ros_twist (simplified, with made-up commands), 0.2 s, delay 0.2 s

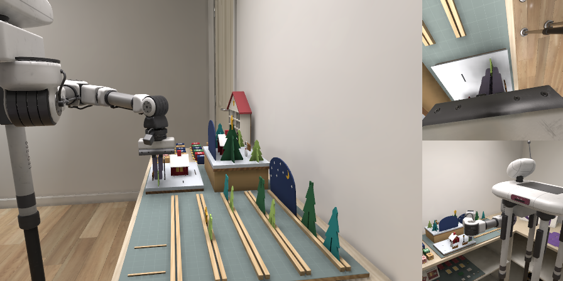R 523 154 60, 0 0 -100, -100 0 0, 3. Base. Camera 571 -772 334, 13 98 -17, 99 -14 -1

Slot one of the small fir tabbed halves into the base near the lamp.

twist: {linear: {x: 0.000, y: 0.000, z: 0.000}, angular: {x: 0.00, y: 0.00, z: 0.00}}
gripper: {position: 0.024}
cmd_vel: {linear: {x: 0.000, y: 0.000}, angular: {z: 0.00}}
